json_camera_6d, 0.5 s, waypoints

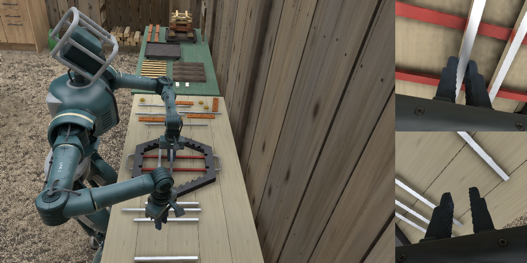R -124 312 1079, -8 80 59, -52 48 -71, 22. L -124 128 1505, -8 81 58, -100 -3 -9, 12. Base. Camera 1037, 7 -81 -59
{"right": {"position": [-0.124, 0.312, 1.079], "rotation": [0.854, 0.360, -0.376, -0.515, 0.479, -0.711], "gripper": 0.022}, "left": {"position": [-0.124, 0.128, 1.505], "rotation": [0.058, 0.587, -0.808, -0.995, -0.028, -0.092], "gripper": 0.012}, "base": [0.000, 0.000, 0.000]}

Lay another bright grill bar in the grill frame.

{"right": {"position": [-0.124, 0.312, 1.079], "rotation": [0.854, 0.360, -0.376, -0.515, 0.479, -0.711], "gripper": 0.022}, "left": {"position": [-0.125, 0.137, 1.511], "rotation": [0.058, 0.587, -0.807, -0.995, -0.027, -0.092], "gripper": 0.000}, "base": [0.000, 0.000, 0.000]}
